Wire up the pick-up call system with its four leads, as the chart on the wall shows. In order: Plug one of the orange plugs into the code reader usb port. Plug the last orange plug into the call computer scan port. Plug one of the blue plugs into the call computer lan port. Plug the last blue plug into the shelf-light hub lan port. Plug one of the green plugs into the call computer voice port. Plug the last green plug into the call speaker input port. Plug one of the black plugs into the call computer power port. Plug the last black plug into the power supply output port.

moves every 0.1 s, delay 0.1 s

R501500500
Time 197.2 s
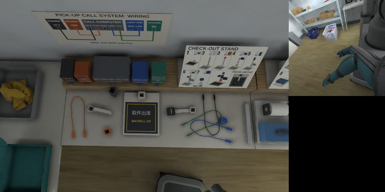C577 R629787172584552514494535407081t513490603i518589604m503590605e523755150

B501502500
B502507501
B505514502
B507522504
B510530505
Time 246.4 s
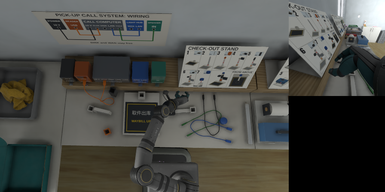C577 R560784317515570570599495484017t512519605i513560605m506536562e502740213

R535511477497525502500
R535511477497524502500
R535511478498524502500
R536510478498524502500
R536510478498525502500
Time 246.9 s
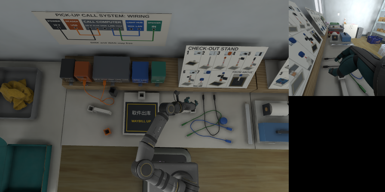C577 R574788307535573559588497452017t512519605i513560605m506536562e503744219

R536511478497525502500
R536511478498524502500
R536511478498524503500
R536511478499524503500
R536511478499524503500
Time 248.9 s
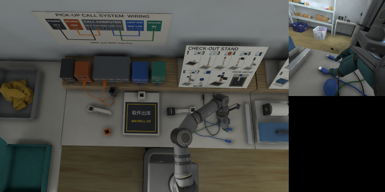C577 R631809271554583485473500404017t512519605i513560605m506536562e550758255

hold
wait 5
R500500501
hold
hold
hold
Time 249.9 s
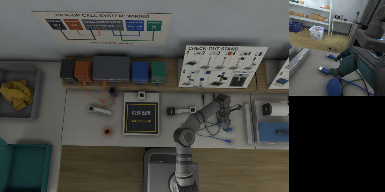C577 R632811271553583482469500405017t512519605i513560605m506536562e554760255

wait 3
R504512498
R507525497500501499500
R510534496
R511534496
R511528496
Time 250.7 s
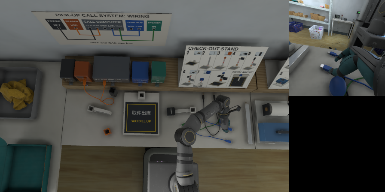C577 R634817271554582482469500405017t512519605i513560605m506536562e556763256

R509521496
R506513498
R503506499
hold
hold
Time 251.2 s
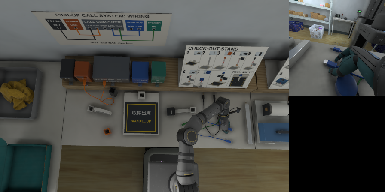C577 R637825269554582482469500405017t513519605i513560605m506536562e559768256

Rt500505500i500496500
hold
Rt500505500i500496500
Rt499505500i500496500
Rt499505500i500496500
Rt499505500i500496500
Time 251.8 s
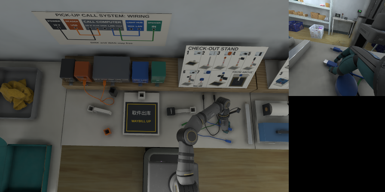C577 R637825269554582482469500405010t514523605i513555605m506536562e559768256

Rt499506499i500496500
Rt498506499i500496500
Rt499504499i500497499
Rt500511497i502490497m500500498
Rt501517493i503484493m500500497
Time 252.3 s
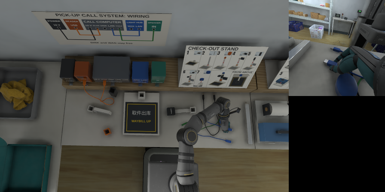C577 R637825269554582482468500405004t514527605i513552606m506536562e559768256

Rt501519492i503482492
Rt500516494i502484494m500500497
Rt500511497i502490497
Rt500509498i501492498m500500497
hold
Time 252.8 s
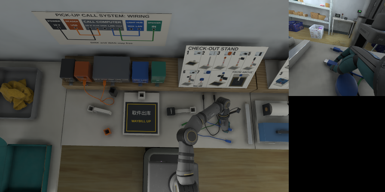C577 R637825269554582482468500405003t514529604i513551605m506537558e559768256

Rt500510497i501490497m500500497
Rt500512496i502488496
R500499500t501515495i503486495m500500498
R496490499t501516494i503484494m500501498
R489479498500498500500t500514495i502486495
R471474494500494499500t500508497i500491497
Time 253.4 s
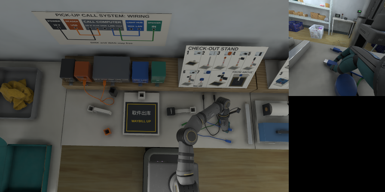C577 R636824269554582482469500405003t514529604i514551605m506537554e559767256

R454476490500489500500e434478491
R440481486500486500500t501509497
R435483484500484500500t501512496i502489496
R433484484499484500500t501514496i502487495
R432484484499483500500t501516495i502485495
